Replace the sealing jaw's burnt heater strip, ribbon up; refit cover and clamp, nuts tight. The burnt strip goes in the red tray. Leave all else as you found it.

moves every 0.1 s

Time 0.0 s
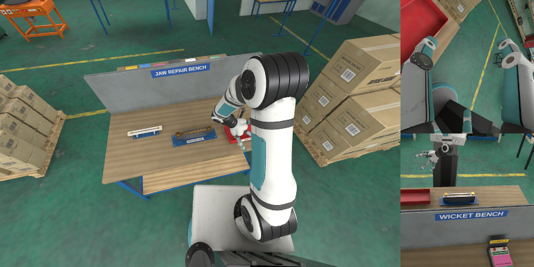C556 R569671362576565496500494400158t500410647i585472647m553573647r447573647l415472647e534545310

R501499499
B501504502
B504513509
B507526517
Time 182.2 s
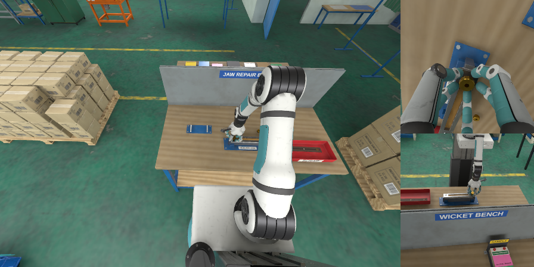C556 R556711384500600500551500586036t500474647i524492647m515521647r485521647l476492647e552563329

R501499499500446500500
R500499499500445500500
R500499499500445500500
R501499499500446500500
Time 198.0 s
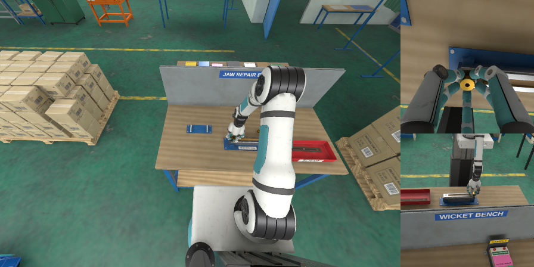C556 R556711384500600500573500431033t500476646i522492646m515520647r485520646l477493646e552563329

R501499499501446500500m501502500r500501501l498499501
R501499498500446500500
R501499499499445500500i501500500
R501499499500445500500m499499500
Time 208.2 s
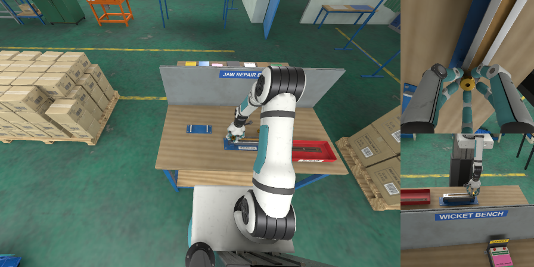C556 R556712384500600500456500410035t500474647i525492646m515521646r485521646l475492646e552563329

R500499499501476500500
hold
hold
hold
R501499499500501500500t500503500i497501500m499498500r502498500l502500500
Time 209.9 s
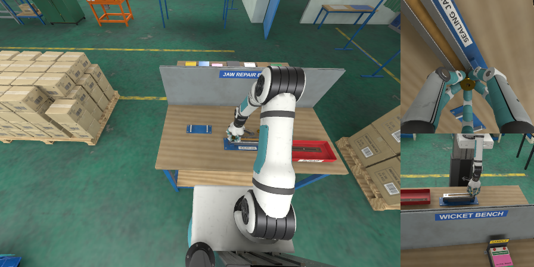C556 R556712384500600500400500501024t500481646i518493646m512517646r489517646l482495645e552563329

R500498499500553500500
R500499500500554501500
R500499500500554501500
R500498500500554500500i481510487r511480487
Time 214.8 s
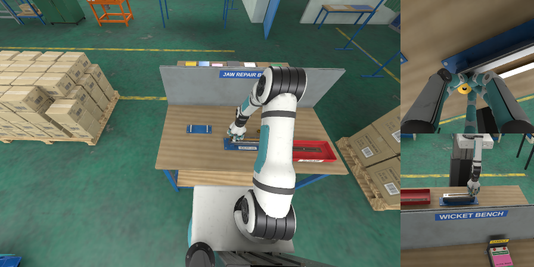C556 R558712385500600501519501402016t500487643i509500640m509510643r497522646l489485642e552563329

R500499499500500500500i488504490l516517487
hold
Ri490505491r504469482
Rm484487488
Rt500512492i492505492r506470483l516515486
Rt500505497i499502497m490494495r505487494l506508495
Rt500499500i505500500m496500500r501500500l497501500
Ri506500501m496500500r500501500
Rt500499500m496500499r499500500l498501500
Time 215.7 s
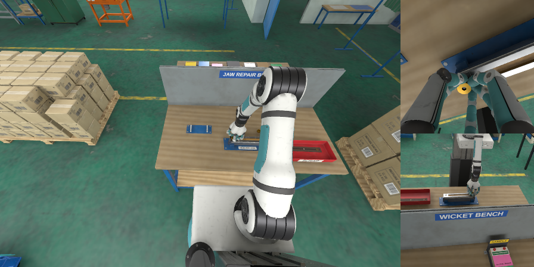C556 R558712385500600501518501402018t500486644i512499640m508512645r497524646l486484643e553563329

Rt500499499i504500500m496500498r498500499l498501500
Rt500498499i503500500m497501498l498500500
Rt500493500i506498501m500505499r495502500l495500501
Rt500488502i511495504m505510500r491504500l488501502
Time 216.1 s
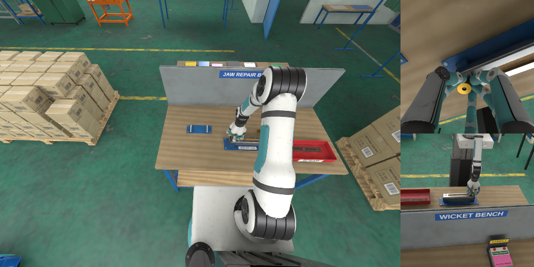C556 R558712385500600501518501402022t500484643i517499640m508514644r495525646l483484643e553563329

Rt500489503i511494505m508512501r490504500l488505503
Rt500492502i508494504m508509502r490502500
R498499498500499500500t500496502i505496503m504503502r493497501l497505502
R495499495500498500500r497496501
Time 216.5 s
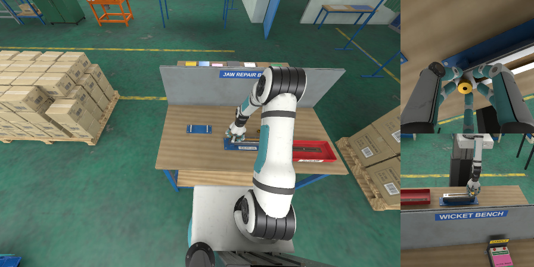C556 R557712385500600501519501402043t500472646i527492645m516524646r483527646l472489646e552563329

R495499495500497500500i501499501
R497499497500495501500
R500499499500485501500
R501499499500471500500
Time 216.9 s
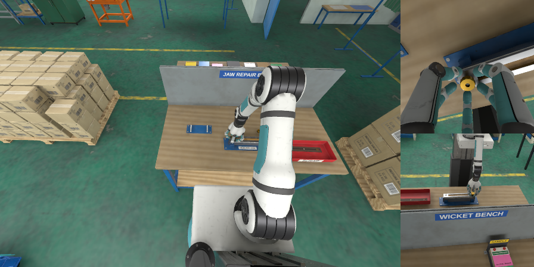C556 R556712384500600501530501405042t500471647i529492646m516523646r483524647l472491647e552563329

R501499499500461500500m501500500
R500499499500458500500i499500500
R501499499500458500500
R501499498500458500500
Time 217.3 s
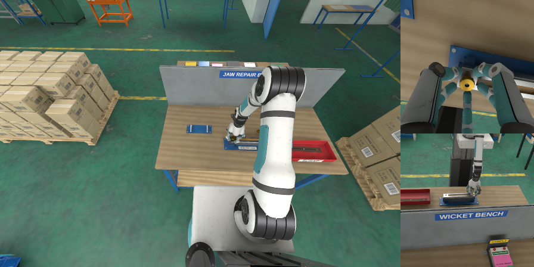C556 R556712384500600500578500437042t500471647i528492646m517523646r483524647l472491647e552563329

R501499499500469500500
R501499499500485500500
hold
hold
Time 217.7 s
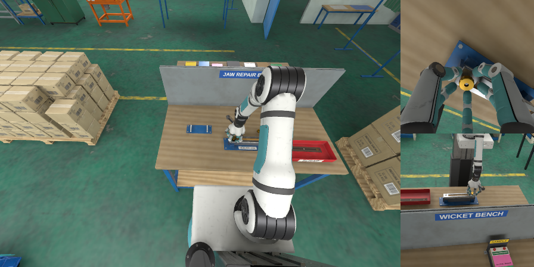C556 R556712384500600500593500462042t500471647i528492646m517523646r483524647l472491647e552563329

R500499499500501500500t500502500i499500500m500499500r501498500l502501500
R500499499500502500500t500506500i495501500m497496500r503495500l505502500
R500499499500503500500t500509500i492502500m495493500r505493500l508503500
Rt500505500i490503500m494492500r506492500l507502500
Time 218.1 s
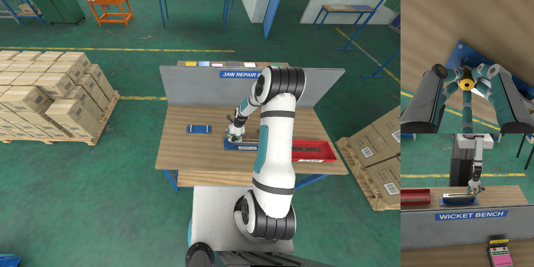C556 R556712384500600500592500460033t500477647i524492646m515520646r485520647l476492647e552563329

R501499499500502500500t500505500i496501500m497496500r503496500l505502500
R501500499500504500500t500504500i495501500m497496500r503496500
R501500499500509500500t500507497i492503496m495493496r506492495l510503495
R501500499500514500500t500512493i484506490m490486490r511485489l518506489
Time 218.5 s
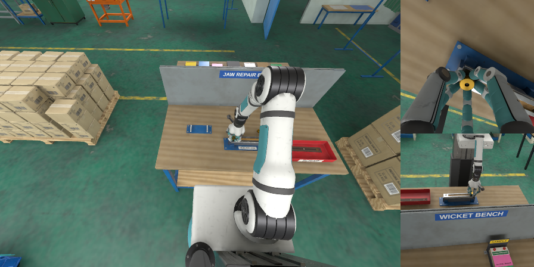C556 R556712384500600500589500454024t500480647i519493647m513516647r488517648l479494647e552563329

R501500499501520500500t500516490i479508486m485482485r514480485l524507485
R501499500501526500500t500518489i477509484m483481483r513478483l525507484
R501498500500528500500t500519489i476510484m480482483r512476483l526505484
R502498500500529500500i477512483m478483482r510475483l525503484
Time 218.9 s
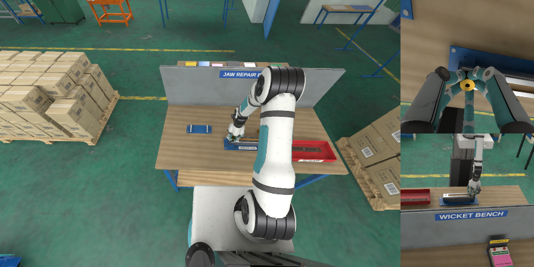C556 R556712384500600500568500427023t500481646i516491645m516512645r493518646l481498646e552563329

R501498499500529500500i479514484m477485483r509473483l527499484
R500498499500529500500t500518489i482517485m476487484r507472483l528496484
R500498499500529500500i483519486m475488484r505471483l529493484
R500498499501527500500i485522486r502470484l529491484
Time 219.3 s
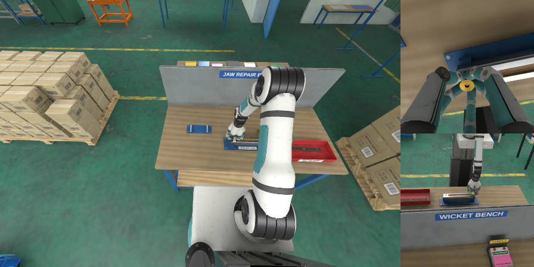C556 R556712384500600500533500406022t500482646i513487644m515511645r498520645l481501645e552563329

R501499499500495500500i486524485m474489484r499469483l529489483
Rt501518489i487526486r496467483l530487483
hold
Rt501518488i487526485m475489484r497467482l531489482
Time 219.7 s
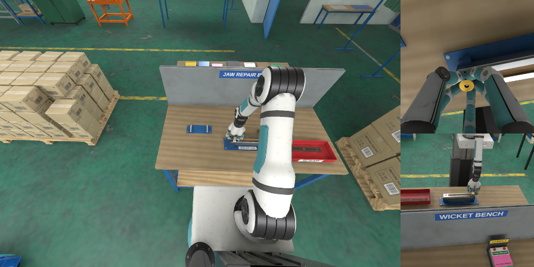C556 R556712384500600499538500408021t500482646i513489644m512513645r496519645l480497646e552563329

hold
Rt501514492i488519489m484488489r500474487l526495486
Rt500505498i495505497m494496497r501492497l509499497
Rt500500501i500499500m501500500r501500500l500501500
Rt500499500r499500500
Ri501501500m500501500r499500500l500499500
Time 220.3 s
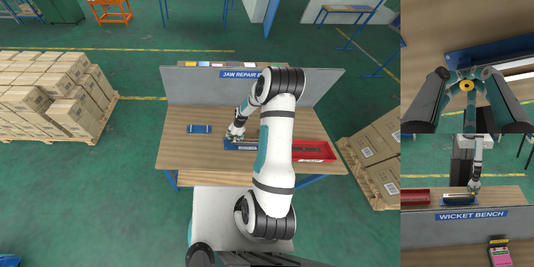C556 R556712384500600499538500407025t500480647i514487645m515513645r497521646l478498647e552563329

Rt500499499r498500499l500499499
Rt500497499i503500499m501502499r497501499l498498499
Rt500493500i509501500m503507500r492505500l494495499
Rt500493500i512501501m503510500r488504501l493494500
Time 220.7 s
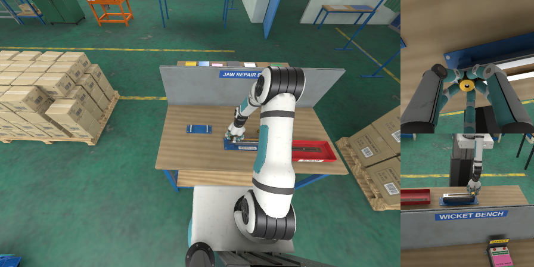C556 R556712384500600499537499407033t500475646i520488644m516518645r492524645l475495645e552563329

R500499499t500495501i510503502m502508501r489502501l496496501
R500498499m500504501r494500501l499498501
R501492499i502502501m500501501r498499501
R501486499l501499500
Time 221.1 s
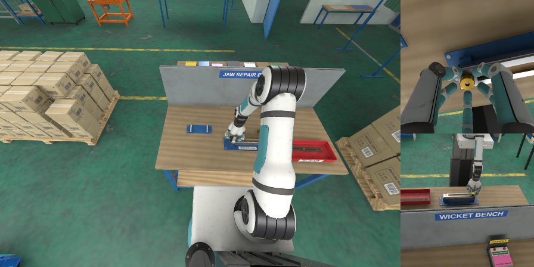C556 R556710384500600500537500407042t500471647i527491646m517523646r483524647l472492646e552563329

R501484499500498500500
R501485499500494500500r500499500
R506487501500486500500
R513490504500477500500
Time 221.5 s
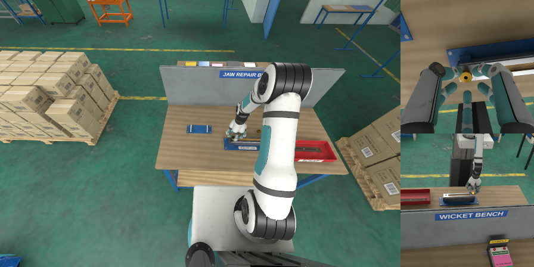C556 R557705384500600500550499413042t500471647i527491646m517523646r483524647l472491646e552559326

R522493509500467501500
R530496513500459501500
R536499515500455500500
R538500516500454500500
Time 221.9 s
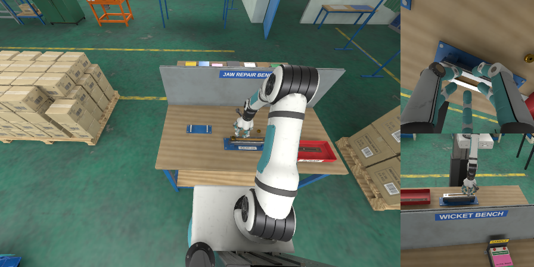C556 R570704391500600499590500457042t500471647i527491646m517523646r483524647l472491646e558561327

R538499516501454500500
R538499516501454500500
R538498516501453500500
R537499516500453500500
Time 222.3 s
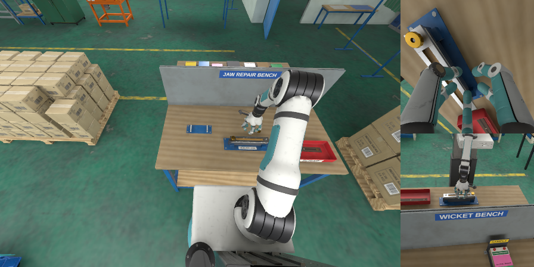C556 R586703398500600500597500523042t500471647i527491646m517523646r483524647l472491646e566567329

R537499516500453500500
R537499516500453500500
R537499516501453500500
R537502516501453499500
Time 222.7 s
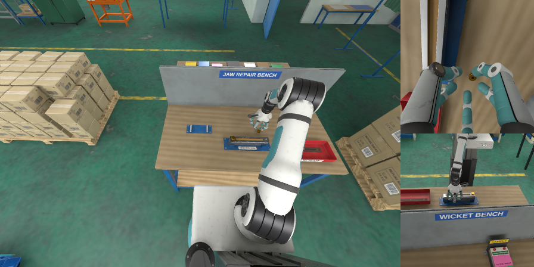C556 R601703406499600500560500580042t500471647i527491646m517523646r483524647l472491646e573574332

R537505515501454499500
R530513512500462500500
R521520508500474500500
R510520504501485499500
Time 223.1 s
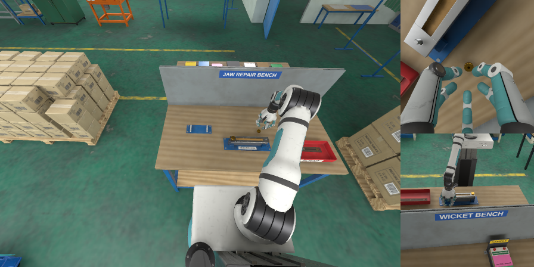C556 R612710411500600500516500599042t500471647i527491646m517523646r483524647l472491646e579586335

R504515501501494499500
R500508499
hold
R500499500
hold
